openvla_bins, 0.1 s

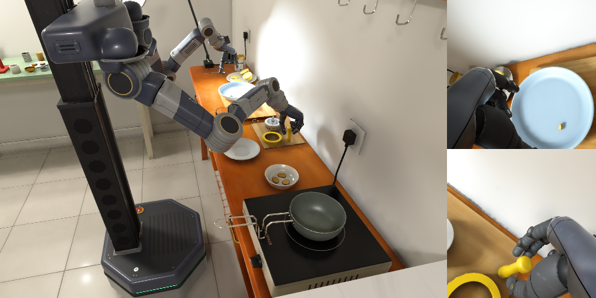R 267 -74 1169, 3 81 58, 97 -16 19, 26, tips 15 26 124, 24 68 125, 7 65 126, -10 40 66, -21 39 59. L 28 -401 1433, 2 81 58, -76 40 -52, 66, tips 15 9 124, 15 -102 125, 6 -43 74, -10 -40 66, -21 -39 59. Base. Camera 688, -2 -81 -58

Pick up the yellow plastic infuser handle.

128 128 128 128 128 128 47 128 129 128 128 127 128 128 127 128 128 128 128 128 128 128 128 128 128 128 128 128 175 128 128 128 128 128 128 128 128 128 128 128 128 128 128 128 128 128 128
